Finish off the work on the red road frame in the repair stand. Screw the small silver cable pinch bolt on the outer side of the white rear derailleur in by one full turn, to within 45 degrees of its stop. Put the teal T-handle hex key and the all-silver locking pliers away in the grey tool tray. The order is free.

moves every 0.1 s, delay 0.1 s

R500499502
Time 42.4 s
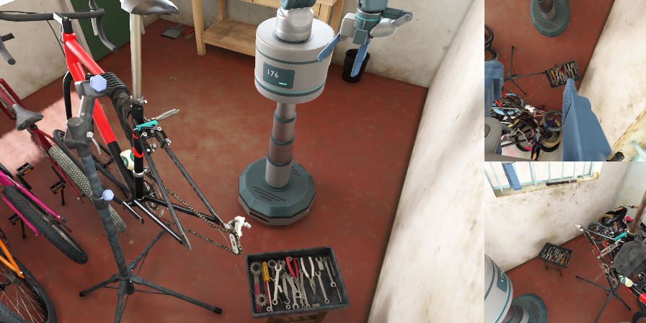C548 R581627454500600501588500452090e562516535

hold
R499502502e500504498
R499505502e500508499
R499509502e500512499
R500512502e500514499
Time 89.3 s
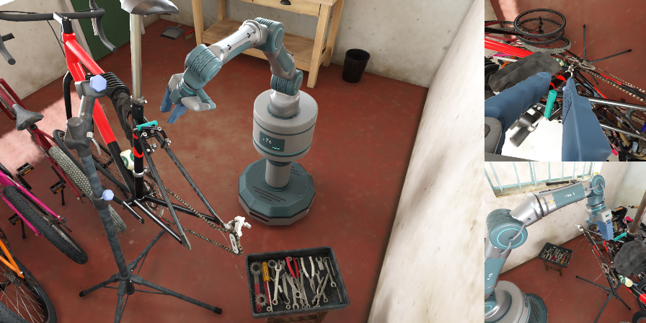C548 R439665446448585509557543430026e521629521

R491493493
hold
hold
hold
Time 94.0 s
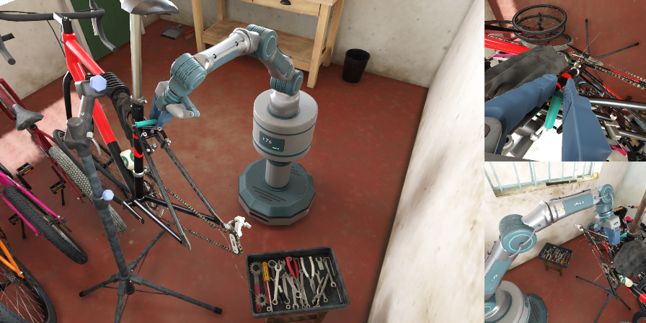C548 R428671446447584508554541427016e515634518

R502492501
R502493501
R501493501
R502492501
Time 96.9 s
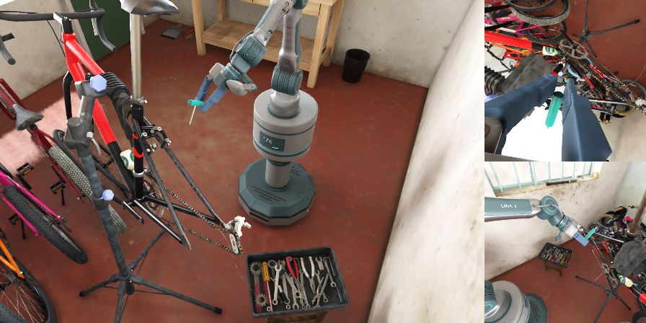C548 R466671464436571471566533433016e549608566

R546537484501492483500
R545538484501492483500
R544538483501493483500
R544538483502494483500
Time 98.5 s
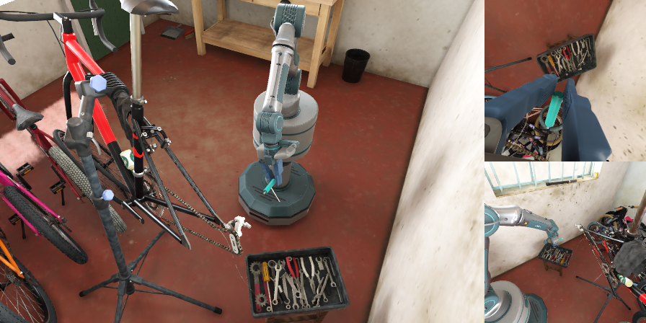C548 R536738435519594473583470453016e541620527

R535540477500501489500
R535540476500501490500
R534540475499501490500
R533541475498502491500
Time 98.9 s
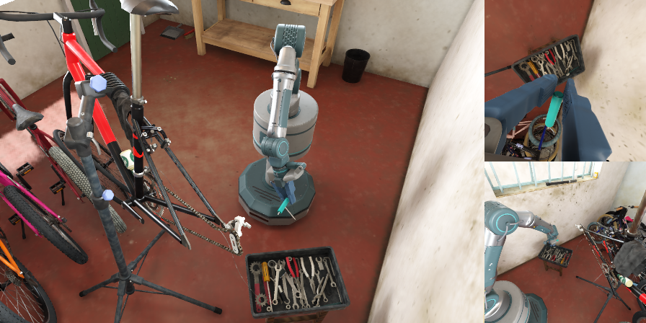C548 R550755425532591474577459451016e541631510

R532541475498502491500
R531541475498502492500
R531541474498503493500
R530541473497503493500
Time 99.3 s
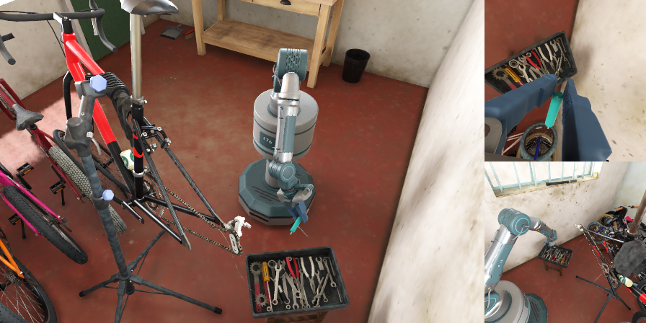C548 R563773415542586473570450450016e543646495

R530541473496503494500
R529541473496503494500
R529541473495504495500
R527542472495504495500
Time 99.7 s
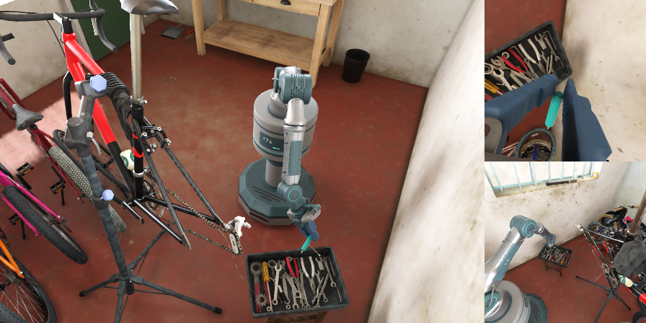C548 R576790404548582469564443448016e548663484

R527542471494504495500
R526542471494504496500
R526542471493504496500
R524541472493505496500
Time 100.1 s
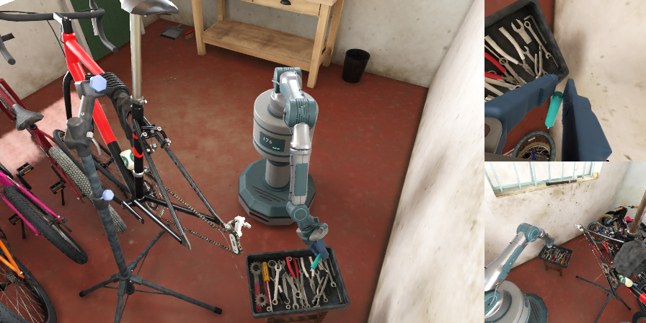C548 R587809393551577462558436449016e554683476

R520542477493504497500
R515543483494503498500
R508542490
R504541495
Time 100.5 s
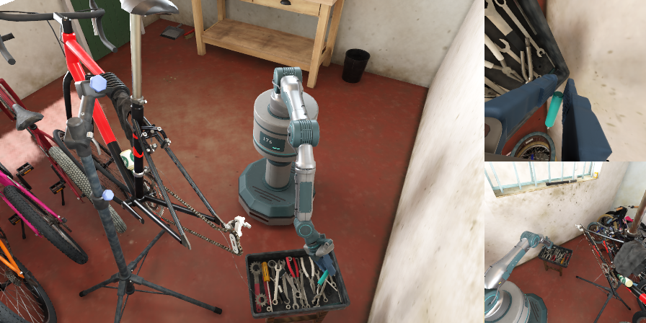C548 R596827383552572454553431451016e559706472

R501539498498501499500
R500538500
R500531500
R500523500
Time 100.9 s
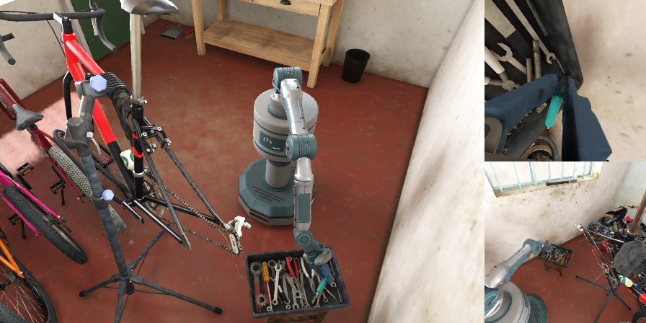C548 R597844382552571452552430451016e559725473

R500512501
hold
hold
hold
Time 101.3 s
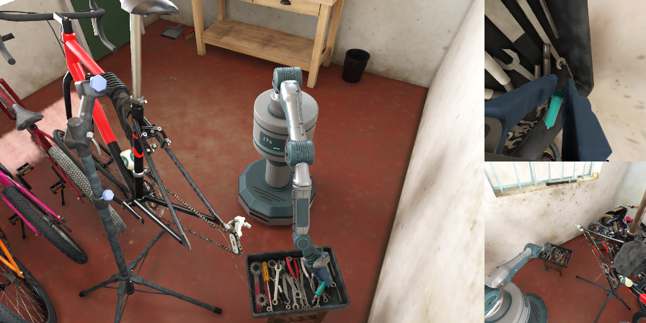C548 R597851382552570452551429452016e559733475

hold
hold
R499497501
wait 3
R500499501
R500501501
R500503502
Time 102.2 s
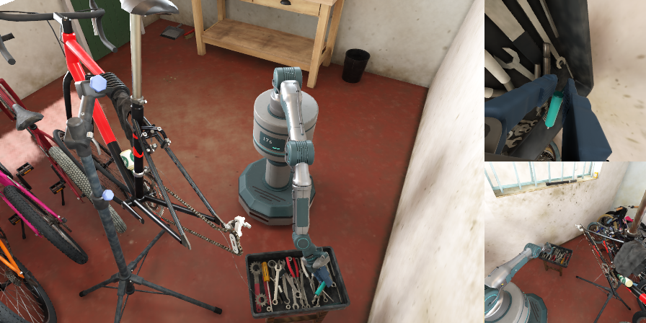C548 R597851382552570452551429452016e559733475

R500504502
R500504502
R499504501
R499503501
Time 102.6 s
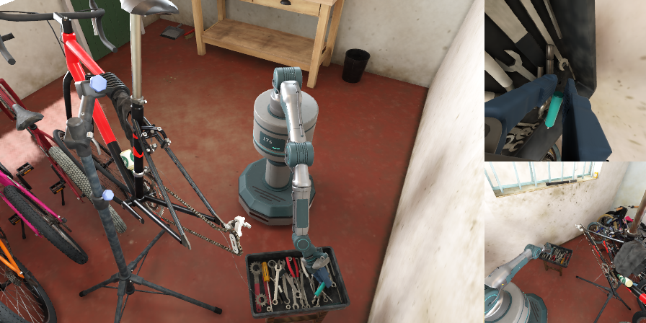C548 R597853382552570452551429452016e559736476

R500504501
R500498501
hold
hold
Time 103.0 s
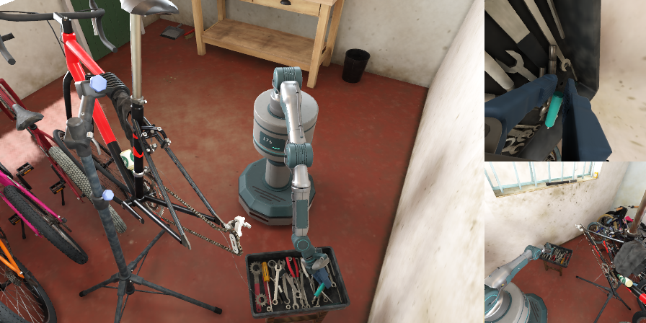C548 R597855382552571452551429452016e559738476

hold
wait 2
R500496502500500500510
R500495502500500500506
R501494502
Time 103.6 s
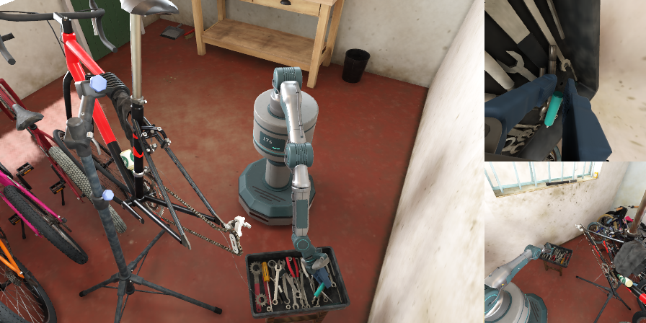C548 R597854382552570452551429452020e559737476

R501498505
R505493508
R507487512
R503475514
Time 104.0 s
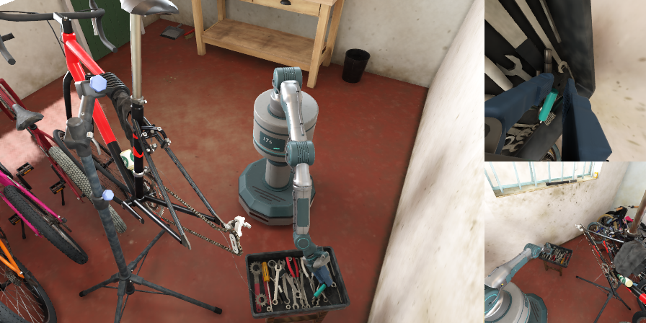C548 R598852384552571452551429452022e560734475

R496464513500500500540
R493455510500500500540
R493452509501499500540
R494448508501499500527
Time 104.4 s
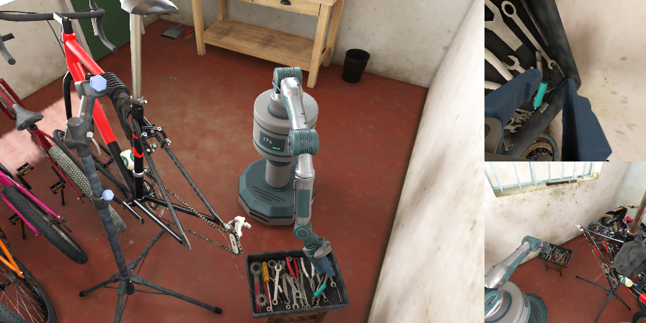C548 R597837388551570451551429452056e560715472

R494447506
R495449505
R496453505
R497463504
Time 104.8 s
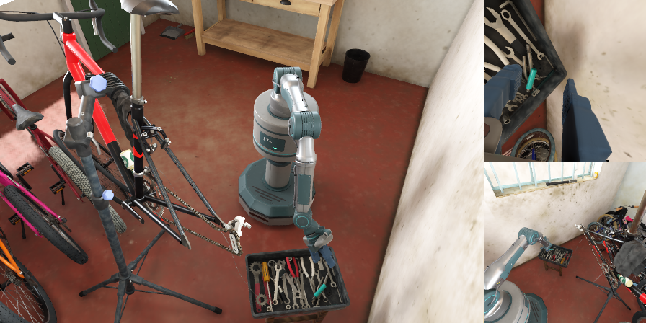C548 R594817391551571451552429452070e558694473

R498475503
R499488502
R500494501
hold
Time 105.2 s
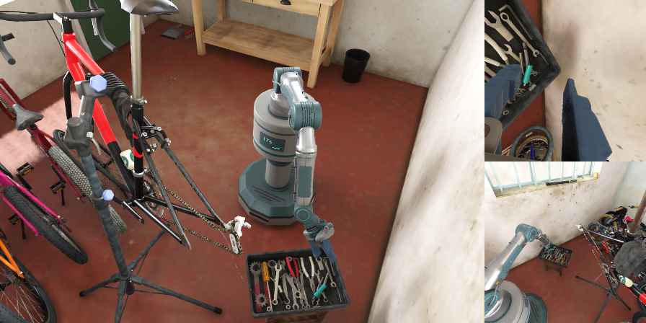C548 R594808391552571452552429451070e557684475

hold
hold
hold
hold
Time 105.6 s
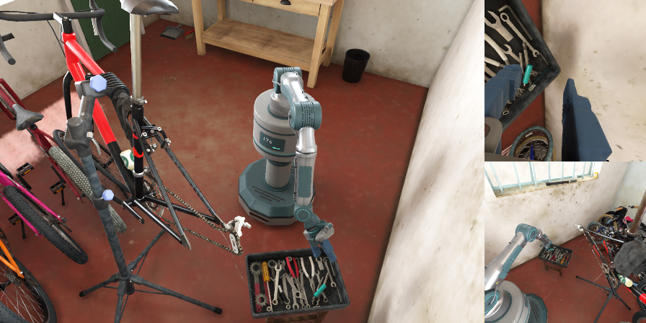C548 R594808391552571452552429451070e557684476

hold
hold
hold
hold
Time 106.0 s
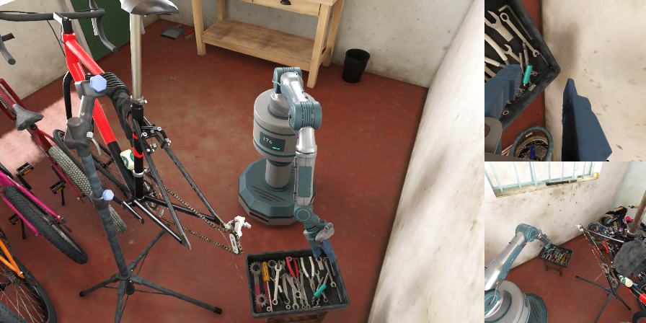C548 R594808391552571452552429451070e557684476

done
